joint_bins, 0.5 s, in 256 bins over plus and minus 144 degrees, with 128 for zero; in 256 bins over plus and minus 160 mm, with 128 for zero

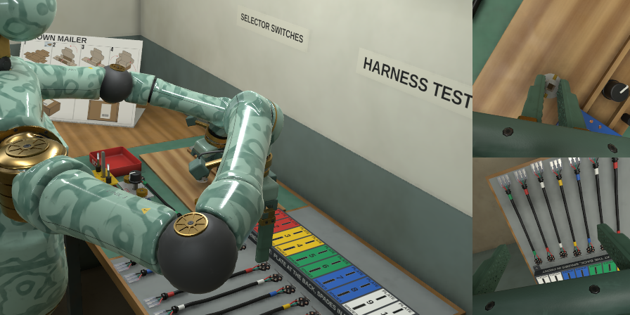R joints 103 72 -80 124 145 -127 98, 381 -322 233, 0 0 -100, 0 100 0, 110. L joints 88 17 -99 46 116 -111 -3, 600 261 43, -12 32 -94, 94 35 0, 17. Torso joints 332. Base. Camera -76 -1044 764, 47 78 -41, 87 -49 6

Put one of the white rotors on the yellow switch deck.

128 128 128 128 128 128 128 255 138 145 123 163 137 123 147 25 129 128 128 128
